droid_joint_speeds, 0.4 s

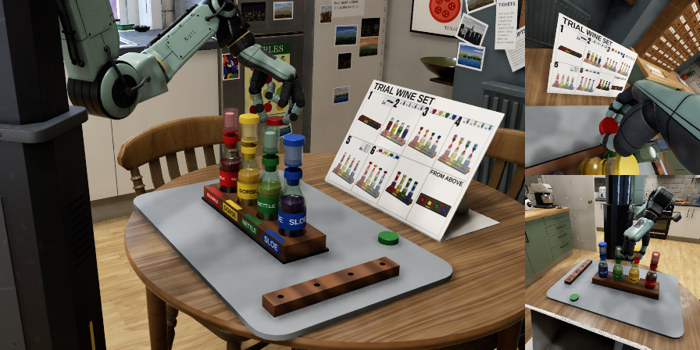R joints 20 7 108 -34 -96 56, 501 -262 240, 1 -1 -100, 9 -100 1, 33, tips 20 28 148, 31 81 150, 7 81 149, -13 51 67. Torso joints 793. Base. Camera -754 -533 576, 91 22 -35, 23 -97 0

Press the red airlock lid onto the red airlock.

[-0.40, -0.14, 0.45, 0.06, -0.16, -0.35, 0.84, 0.000, 0.000, 0.000, 0.000, 0.000, 0.000, 0.000, 0.000, 0.000, 0.000, 0.000, 0.000, 0.000, 0.000, 0.000, 0.000]
